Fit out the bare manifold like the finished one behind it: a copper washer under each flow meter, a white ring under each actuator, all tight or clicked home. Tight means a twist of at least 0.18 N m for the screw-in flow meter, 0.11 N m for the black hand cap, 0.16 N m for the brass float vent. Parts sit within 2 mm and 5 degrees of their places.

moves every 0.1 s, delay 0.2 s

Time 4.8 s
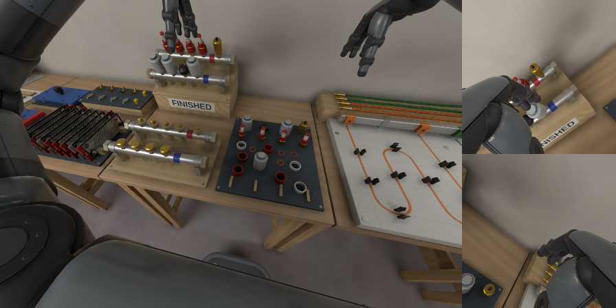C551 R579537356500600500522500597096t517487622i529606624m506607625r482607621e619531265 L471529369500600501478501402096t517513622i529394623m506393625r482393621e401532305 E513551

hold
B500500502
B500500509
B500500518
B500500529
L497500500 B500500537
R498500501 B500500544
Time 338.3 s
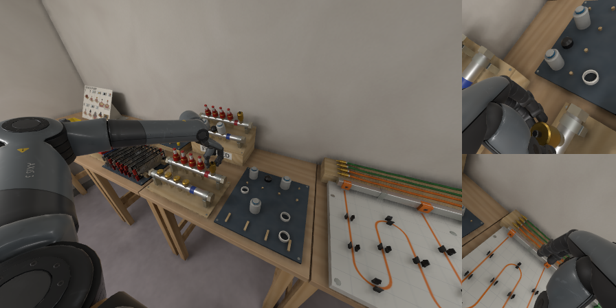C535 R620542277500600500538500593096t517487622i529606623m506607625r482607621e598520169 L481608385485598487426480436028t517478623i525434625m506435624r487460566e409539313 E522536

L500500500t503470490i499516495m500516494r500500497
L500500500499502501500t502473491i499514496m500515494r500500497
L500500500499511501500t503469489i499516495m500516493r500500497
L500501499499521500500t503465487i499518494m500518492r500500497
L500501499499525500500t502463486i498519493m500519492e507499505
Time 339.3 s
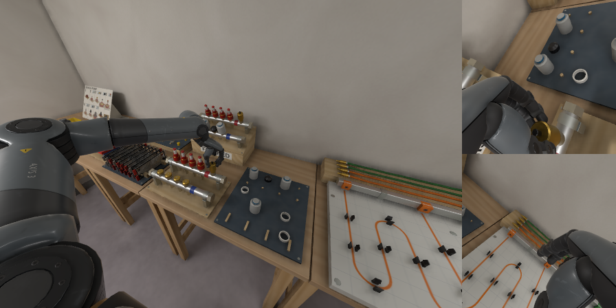C535 R620542277500600500538500593096t517487622i529606623m506607625r482607621e598520169 L481608385484598490416481449024t518476623i525435624m506435625r487459558e409540314 E522536

hold
L499500500499507501500
L499501499499517501500
L499501499499523501500
L499501498499524501500t499464485
L500500500500491500500
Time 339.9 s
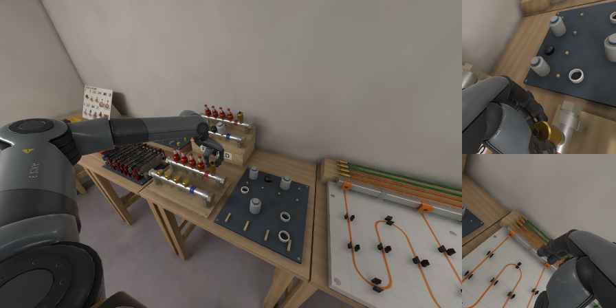C535 R620542277500600500538500593096t517487622i529606623m506607625r482607621e598520169 L481608385482598492411481459024t520476624i525435625m506435625r486458556e410540315 E522536

hold
hold
hold
hold
L499500500500507501500
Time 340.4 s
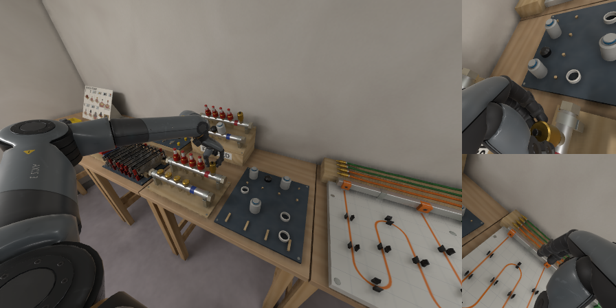C535 R620542277500600500538500593096t517487622i529606623m506607625r482607621e598520169 L481608386483598493411481459024t517476623i525435625m506435625r486458556e410541315 E522536

L499501499500514500500
L499501499499510500500
L500501498499504501500
Lt497464486
hold
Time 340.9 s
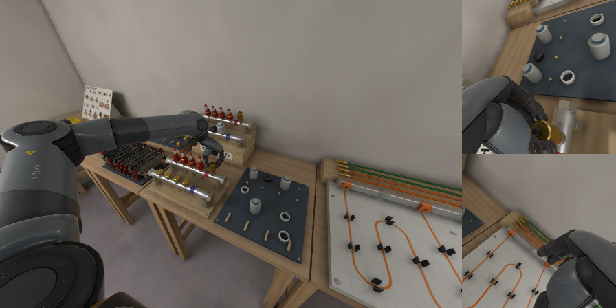C535 R620542277500600500538500593096t517487622i529606623m506607625r482607621e598520169 L481608385483598495406482470024t520475623i525434625m506436624r486458556e410542315 E522536

Lt497472490i499515495m500513494
L500500499t499490498i500505499m500505498
L500500500t500501500i500499500m500499500
Lt500501500i500499500
Lt500501500i500499500m500498500
Lt500502500i500498500m500497500
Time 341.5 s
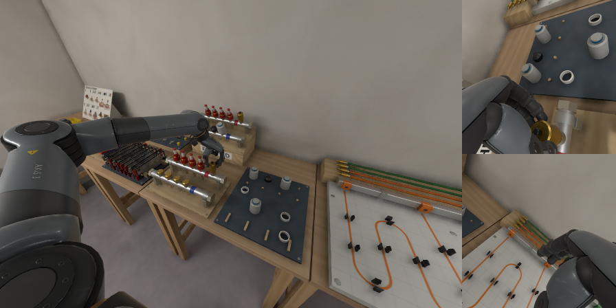C535 R620542277500600500538500593096t517487622i529606623m506607625r482607621e598520169 L481608385482598495406481471027t520477624i525433625m506435625r486458556e410542316 E522536

Lt499505500i501495500m500493500r500501502
Lt498505500i501494500m500493500r500501505
Lt498502500i500496500r500501505
L500499500t498500500i500498500m500497500r500501506
L501493500500499500500t499502500i500496500m500496500r500501505
L504487501500498500500r500501504
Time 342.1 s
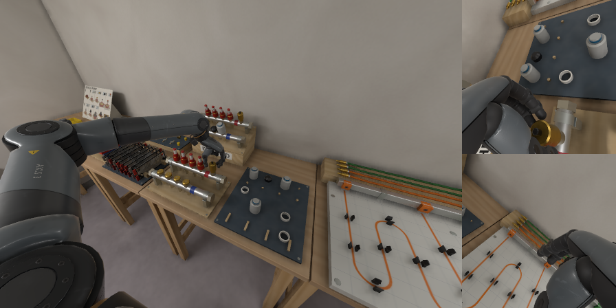C535 R620542277500600500538500593096t517487622i529606623m506607625r482607621e598520169 L481608385481598495406481472039t518482624i526426625m506427625r487459560e411542316 E522536

L511483502500494499500t499502500r500500503
L519482502500490499500m500499500
L532486504501486499500e513494508
L544493506501484498500e521496513
L550501507501483498500
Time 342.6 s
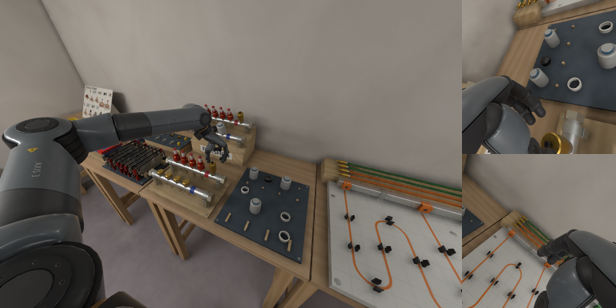C535 R620542277500600500538500593096t517487622i529606623m506607625r482607621e598520169 L486602386483598493409482463045t517484624i526423625m506423625r487460567e412540317 E522536

L552508507502483498500
L552513507502483498500
L551515507502483498500
L550517507502483498500
L550519506502483498500e543510512
